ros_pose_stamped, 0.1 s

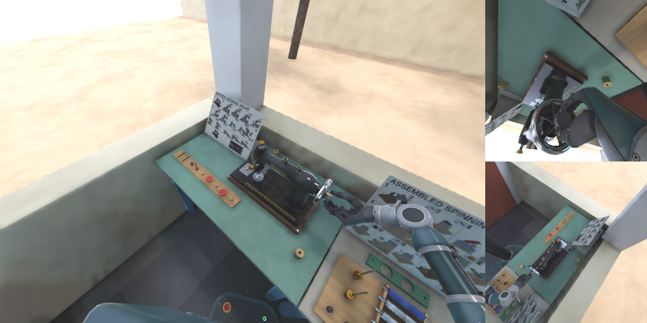R 513 -239 228, 51 86 0, -17 10 -98, 32, tips 16 23 124, 24 69 125, 6 70 125, -10 41 57, -22 41 52. Base. Head 13 49. Camera 129 12 798, 64 15 -75, 22 -98 0
pose: {position: {x: 0.5127, y: -0.2386, z: 0.2279}, orientation: {x: -0.660, y: 0.254, z: -0.116, w: 0.697}}
gripper: {position: 0.0322}
thumb: {thumb_x: 0.0159, thumb_y: 0.0225, thumb_z: 0.1244}
index: {index_x: 0.0239, index_y: 0.0694, index_z: 0.1252}
middle: {middle_x: 0.0064, middle_y: 0.0700, middle_z: 0.1249}
ring: {ring_x: -0.0102, ring_y: 0.0412, ring_z: 0.0571}
little: {little_x: -0.0217, little_y: 0.0414, little_z: 0.0520}
base: {forward: 0.0000, left: 0.0000, turn_left: 0.000}
head: {pan: 0.224, tilt: 0.847}

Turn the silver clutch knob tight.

pose: {position: {x: 0.5124, y: -0.2376, z: 0.2273}, orientation: {x: -0.578, y: 0.405, z: 0.062, w: 0.705}}
gripper: {position: 0.0176}
thumb: {thumb_x: 0.0173, thumb_y: 0.0448, thumb_z: 0.1184}
index: {index_x: 0.0228, index_y: 0.0601, index_z: 0.1224}
middle: {middle_x: 0.0055, middle_y: 0.0613, middle_z: 0.1213}
ring: {ring_x: -0.0104, ring_y: 0.0412, ring_z: 0.0572}
little: {little_x: -0.0216, little_y: 0.0421, little_z: 0.0505}
base: {forward: 0.0000, left: 0.0001, turn_left: 0.000}
head: {pan: 0.222, tilt: 0.847}
